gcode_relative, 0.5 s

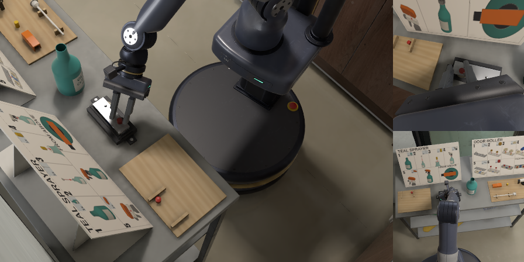R 556 -126 851, 61 17 -78, 28 -96 0, 27. Camera 985 328 1917, -43 -22 -88, -59 81 8

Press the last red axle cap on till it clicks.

G91 G1 X43.2 Y89.3 Z21.4 A0.2 B-0.1 C25.1 S27.0
